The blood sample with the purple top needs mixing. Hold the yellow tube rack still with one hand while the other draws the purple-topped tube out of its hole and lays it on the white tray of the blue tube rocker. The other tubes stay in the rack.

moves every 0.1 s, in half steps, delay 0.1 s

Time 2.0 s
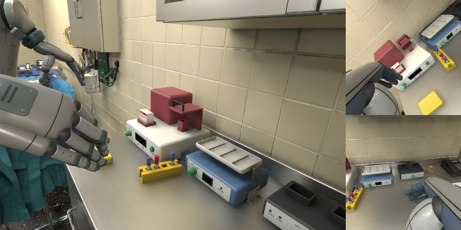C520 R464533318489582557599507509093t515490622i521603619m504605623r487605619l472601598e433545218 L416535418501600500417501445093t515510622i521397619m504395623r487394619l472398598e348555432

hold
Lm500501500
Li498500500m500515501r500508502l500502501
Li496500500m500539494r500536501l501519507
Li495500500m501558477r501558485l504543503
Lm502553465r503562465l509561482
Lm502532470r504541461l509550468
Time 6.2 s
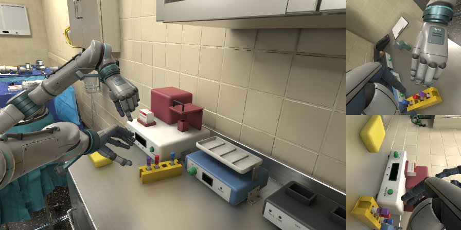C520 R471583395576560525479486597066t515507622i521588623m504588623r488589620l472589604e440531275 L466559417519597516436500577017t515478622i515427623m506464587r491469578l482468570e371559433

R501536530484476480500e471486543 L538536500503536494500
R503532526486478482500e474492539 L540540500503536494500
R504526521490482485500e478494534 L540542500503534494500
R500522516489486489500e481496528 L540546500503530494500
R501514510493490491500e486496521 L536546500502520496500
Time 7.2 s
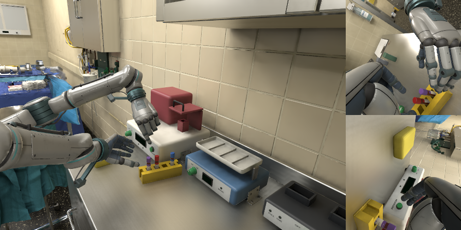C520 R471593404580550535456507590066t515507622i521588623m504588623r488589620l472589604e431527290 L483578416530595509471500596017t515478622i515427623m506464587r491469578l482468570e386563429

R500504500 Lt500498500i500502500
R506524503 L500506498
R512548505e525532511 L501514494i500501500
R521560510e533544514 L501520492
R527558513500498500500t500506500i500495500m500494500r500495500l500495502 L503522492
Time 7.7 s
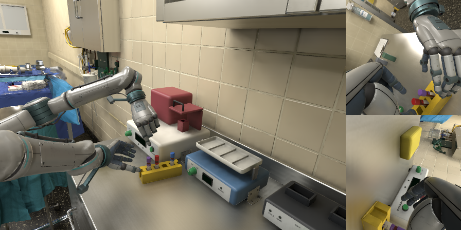C520 R473600404579550535456507590066t515507622i521588623m504588623r488589620l472589604e434531291 L483580415530595510471500596015t515476622i515429623m506464587r491469578l482468570e386564430

R529548511t500512500i500489500m500488500r500489500l500489503 L501524490
R523534508i500489500m500488500r500489500l500489503 L501522490
R514520505t500508500i500491500m500495500r500490500l500495501 L501520490
R508510505t500493500i500501500m500499500l500495501 L501518490
R506508503t501501499i500498500m500499500r500496500 L501516492
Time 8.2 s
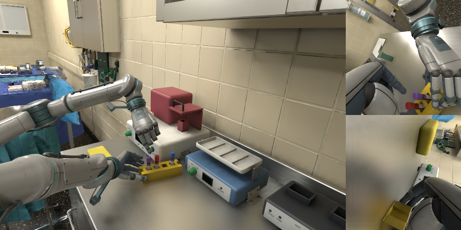C520 R479610407579550535456507589049t514515623i521578623m504578623r488575620l472578607e440541294 L483586412530595509471500596015t515476622i515429623m506464587r491469578l482468570e384566431

R504508502t501509498i500495499m500497499 L500514496
Rt501518497i500489499m500493499r500500499l501500500 L500508498
R500500500r500496499l500498500
Rt501517497i500488499m500492499l500495500
Ri500487499m500491499r500498500
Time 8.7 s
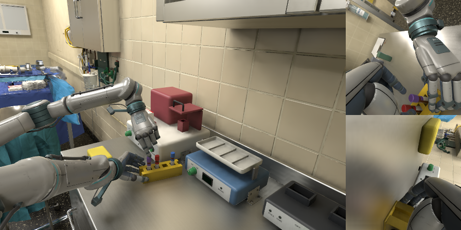C520 R479611407579550535456507589046t515516622i521577623m504576623r487573619l473574608e441542294 L483588412530595509471500596015t515476622i515429623m506464587r491469578l482468570e384567431

Rt501518496 L502502498t500496500i500504500
L505510490t500496499i500508499m500500499
L508522485500502500500t500497500i500503500m500499500
Rt501517496i499490498m500494498 L505528488t500498499i501505499m500500499
Rt501515497i499490499 L502526496t499497501i500502500m500500501
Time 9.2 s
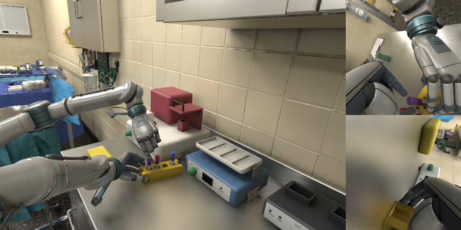C520 R479611407579550536456507589045t515515622i521576623m504575623r487573619l472570608e441542294 L484592409530595509472500596009t516473621i515434623m506463586r491469578l482468570e384568431

Rt501514497i499491499 L500520500i500503500
Rt501516497i500489499 L500512500t500497501i499500500
Rt501518496m501493498 L500508500t500495500i500502500
L500506500t500494499i501504499
Rt501517497 Lt500495500i501505499
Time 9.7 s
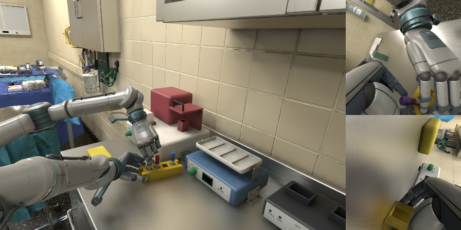C520 R480611407579550535456507589045t515515622i521576623m504575623r487573619l472570608e441542294 L484595409530595509471500596002t515468622i516437622m506464587r491469578l482468570e384569431

Lt500496500
Lt500500499i499494501
Lt501495497i500499500m500501498r500500498l501500499
Rt501516497 Lt501491496i500505499m500502496r500501496l501501496
Lt501489497i501510498m500502496l502501496
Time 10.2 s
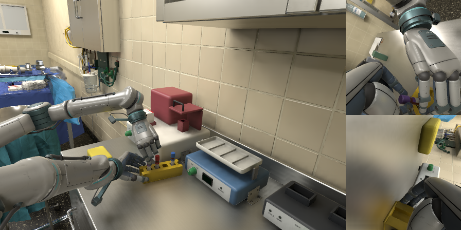C520 R480611407579550535456507589045t515515622i521576623m504575623r487573619l472570608e441542294 L484596409530595509471500596000t515463620i516437622m506465586r491469577l482468569e384569431

Lm500502496r500501496l502501496
Lt501491497i502510497m500502496r500501496l502500496
Lt501488496i502511497m500502496r500501496l501501496
Rt500515497i500490499 Lm500501496r500501496l501501496
L500498500m500501496r500501496l501501496
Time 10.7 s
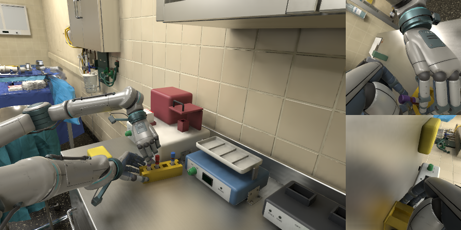C520 R480611407579550535456507589045t515515622i521576623m504575623r487573619l472570608e441542294 L484596409530595509471500596000t515462621i516439622m506467581r492470572l483470563e384569431

L500486500m501501496r500501496
L500470500m501501496r500501496
L500442500m500501496r500501496l500499498e513486493
Rt500511498i499493499m500495499 L502416500m500501496r500500496e521476488
Rt500504500i500498500m500498500 L510406501503498494500e520468486
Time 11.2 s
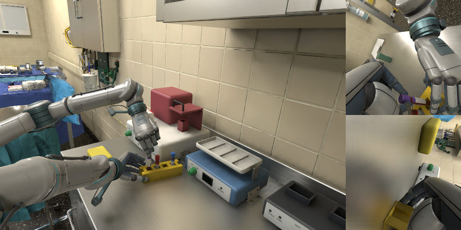C520 R479611407579550535456507589045t515515622i521576623m504575623r487573619l472570608e441542294 L484583409530595509472500596000t515461621i516438622m507468575r492472566l483470558e386565430

Rt500499500i500501500m500501500r500501500l500501500 L522406500505494488500m500500497r500500497l500499499e524462482
Rt500497500i500503500m500503500r500504500l500504500 L546420503510490483500e533468477
Rt500495500i500505500m500505500r500506500 L572440506512486477500
Rt500489499i500513499m500513499r500514500l500516497 L588466505513484473500t502488496m500499497r500499498
R500498500t500494500i500510500m500511500r500512500l500516497 L596484506515484469500
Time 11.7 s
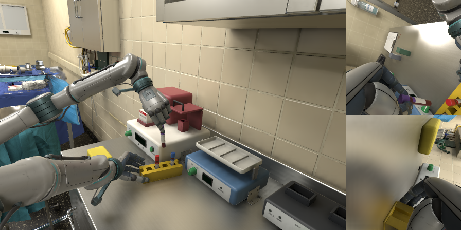C520 R479611407579550535456507589054t515511622i521580623m504579623r487577619l472574608e441542294 L497564410542589519463498593000t515461621i516438622m507468572r492472564l483469556e393558425

R490484495i500506500m500507500r500509500l500512497 L598496506517484468500
R477468490t500502500l500505498 L598504506517484468500e539510476
R463448484 L598510506516484467500e543516474
R454434477t500496500i500504499m500504500r500505500l500504499 L600514507515484469500
R449432464l500502500e458432463 L598516506515486471500
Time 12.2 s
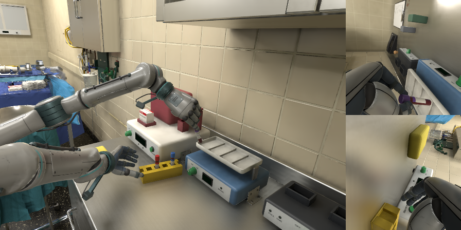C520 R473602405579550536456507589067t515507622i521588623m504588623r487588619l472589604e437535292 L525564413560570538449498586000t515461621i516438622m507467570r492471564l483469556e405558417

R447436452t500496500m500504500e459436451 L592518506513488475500
R452450443l500502499e466446444 L578520506508492483500
R458468437e474458441 L562518505507494489500
R468478444e481470448 L536514504
R477486455e486480458 L512506501502498496500
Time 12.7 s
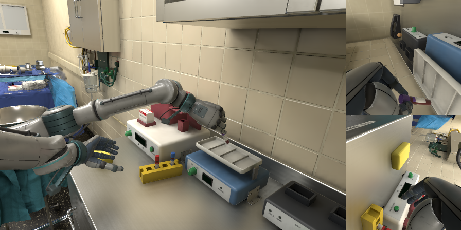C520 R460587389579549536455507589075t515503622i521592622m504592623r487593619l472593603e427518276 L546567414567557548442499581000t515461621i516438622m507467570r492471564l483469556e420561400

R486494476e490490477
R494498495e494496495
Re498498502 L502502502
hold
hold
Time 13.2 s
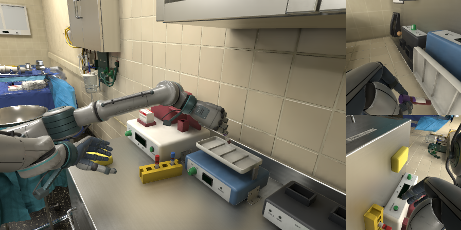C520 R458587386579550536456507589075t515503622i521592622m504592623r487593619l472593603e425517273 L546567414567556549441500581000t515461621i516438622m507467570r492471564l483469556e420561400

hold
L498510504
L497522508t503488495
L495528508
L496526502
L490522495498500502500
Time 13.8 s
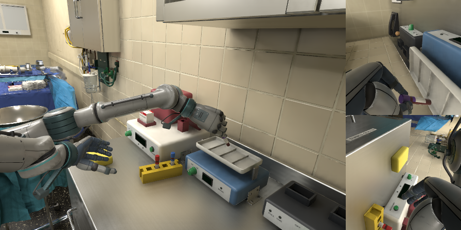C520 R458587386579550536456507589075t515503622i521592622m504592623r487593619l472593603e425517273 L545572416567556549441500581000t516461621i516438622m507467570r492471564l483469556e418563404

L485518488498500504500
L485520490497500506500
L489522493495500506500
L494526495495500506500
L498526498495500508500
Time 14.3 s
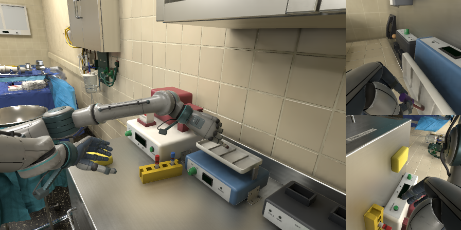C520 R458587386579550536456507589075t515503622i521592622m504592623r487593619l472593603e425517273 L542578413565560547441500581000t516461621i516438622m507467570r492471564l483469556e415565409

L500522500495500508500
L502522500495500506500
L502520500495500506500
L500516500495500506500
L500510500
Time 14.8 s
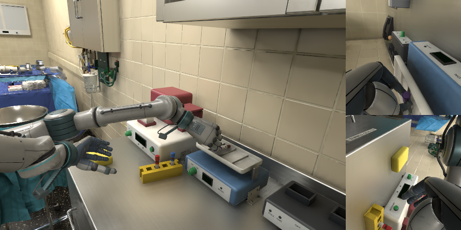C520 R458587386579550535456507589075t515503622i521592622m504592623r487593619l472593603e425517273 L542583413561565545441500581000t516461621i516438622m507467570r492471564l483469556e416566407

L500506500498500502500
L500504500
hold
hold
hold
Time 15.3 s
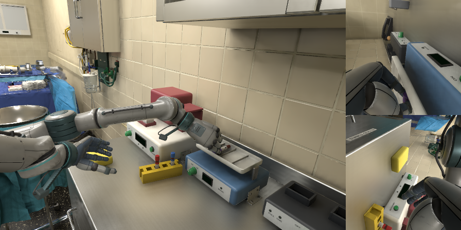C520 R458587386579550536456507589075t515503622i521592622m504592623r487593619l472593603e425517273 L542585413560567544441500581000t516461621i516438622m507467570r492471564l483469556e417566406

Lt500494498i500505499
Lt501500500i501500500r500500501
Lt500502500i500498500r500500501
Lt500504500i500497500r500500499
Lt500503500r500500499
hold
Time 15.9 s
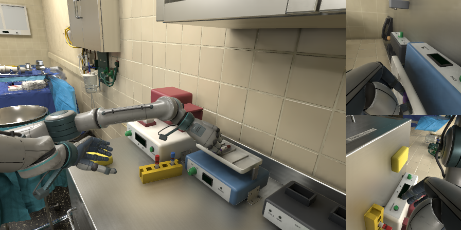C520 R458587386579550536456507589075t515503622i521592622m504592623r487593619l472593603e425517273 L542585413560567544441500581000t516463622i516435622m507467570r492471565l483469556e417566406

L498490500t500507500i500498500m500500503r500500503l500500502
L492476497t500507500
L482458496t499514500i499491500m500499510r500501505l500500507e484488514
L469446493i499493501m500498507r499501506l500501507e477482526
L455442487498496504500t499514501i499488501m500498507r499498508l500499506e467474531
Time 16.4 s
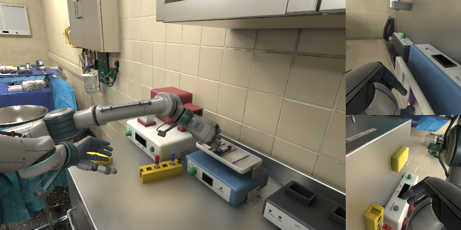C520 R458587386579550536456507589075t515503622i521592622m504592623r487593619l472593603e426517273 L539579412560567544441500581011t516474622i516430622m507467576r493472568l483469561e414564409

L443448484493492509500t500518500i500483499m499498505l500500503
L438454481486488515500m499499503r500498504l500499502
L434464481484486518500i500490499m500499503r500499503l500499506
L434472481484486518500m500499503
L439474484486486517500e470482517
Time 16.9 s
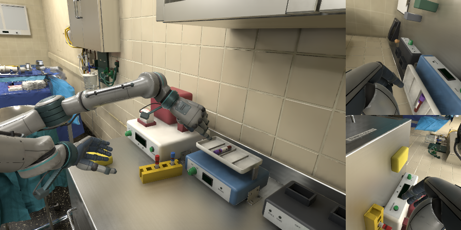C520 R458586386579550536456507589075t515503622i521592622m504592623r487593619l472593603e425517273 L524567408550575543434501575040t515493622i515412622m506465582r492470576l482469566e405557416

L449478487489488513500m500499504
L461484488493494509500
L475492491495498506500m500500502
L490496497498498504500
hold
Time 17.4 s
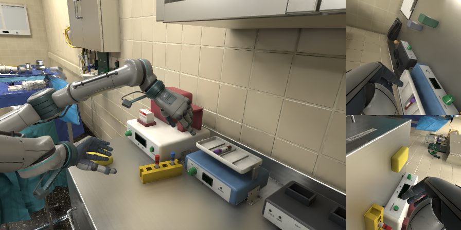C520 R458587386579550536456507589075t515503622i521592622m504592623r487593619l472593603e425517273 L511563405538584539428500569042t516494622i515410622m506464587r492469578l482468570e399553419

hold
hold
hold
hold
hold
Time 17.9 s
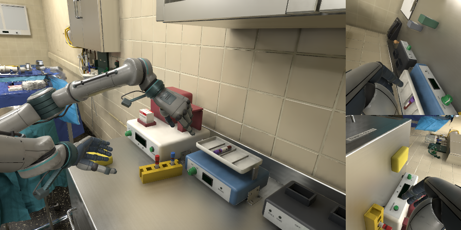C520 R458587386579550536456507589075t515503622i521592622m504592623r487593619l472593603e425517273 L511563405538584539428500569042t516494622i515410622m506464587r492469578l482468570e399552419

hold
hold
hold
hold
hold
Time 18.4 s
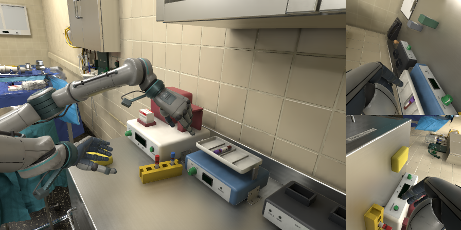C520 R458587386579550536456507589075t515503622i521592622m504592623r487593619l472593603e425517273 L511563405538584539428500569042t516494622i515410622m506464587r492469578l482468570e399552419

done
